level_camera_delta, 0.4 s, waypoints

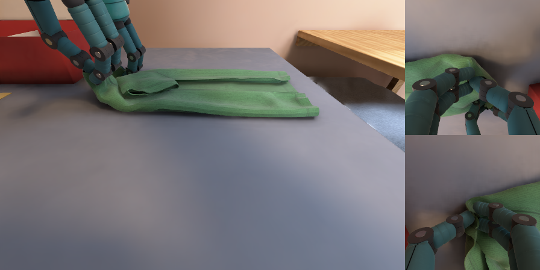R -161 123 369, 5 99 13, 98 -2 -22, 0, tips 0 -6 141, 12 9 144, -12 8 144. L -150 82 254, 0 97 24, -96 -6 27, 0, tips 0 5 143, 12 -5 144, -12 -6 145. Base. Head 0 38. Camera 941, 0 62 79, 100 0 0

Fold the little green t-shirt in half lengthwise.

R502497500500497500500t500513494i500489495m500488495 L501500501500499500500t500484491i500513494m500513493 B500500500 E499500
